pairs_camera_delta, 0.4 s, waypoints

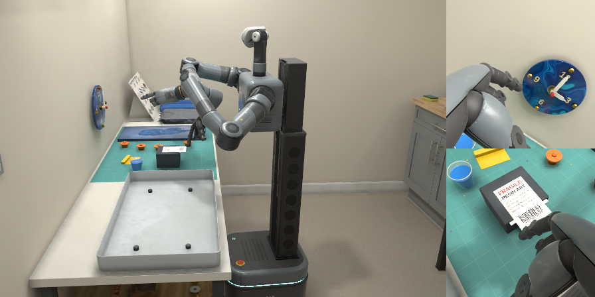R -124 -33 1907, -6 96 -29, -53 22 82, 71, tips 17 -13 122, 29 105 124, 6 44 75, -13 41 67. L -316 -234 1892, -54 11 84, 80 -25 55, 71, tips 17 13 122, 29 -105 124, 6 -44 75, -13 -40 67. Base. Camera 764, 0 -94 -34

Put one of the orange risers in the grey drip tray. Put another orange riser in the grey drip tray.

R: position x=-81 y=-31 z=+28 rotation rx=+7.8 ry=-3.7 rz=+25.5 grip=+1 thumb thumb_x=+0 thumb_y=+0 thumb_z=+0 index index_x=+0 index_y=+0 index_z=+0 middle middle_x=+0 middle_y=+0 middle_z=+0 ring ring_x=+0 ring_y=+0 ring_z=+0 | L: position x=+0 y=+1 z=+0 grip=+1 thumb thumb_x=+0 thumb_y=+0 thumb_z=+0 index index_x=+0 index_y=+0 index_z=+0 middle middle_x=+0 middle_y=+0 middle_z=+1 ring ring_x=+0 ring_y=+0 ring_z=+0
